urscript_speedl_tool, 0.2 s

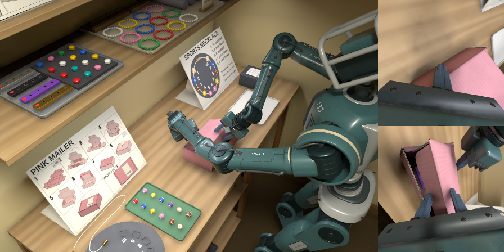R 143 972 1039, -50 80 33, -67 -59 44, 44. L 11 1036 1084, 26 87 42, 87 -40 29, 0. Base. Camera 1098, 0 66 75, 100 0 0

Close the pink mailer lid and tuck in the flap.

speedl(in_tool([0.004, -0.056, 0.025, -0.29, 0.00, -0.01]), a=5) # right
rq_move(139) # right
speedl(in_tool([0.000, 0.000, 0.000, 0.00, 0.00, 0.00]), a=5) # left
rq_move(255) # left
set_base([0.000, 0.000, 0.00])
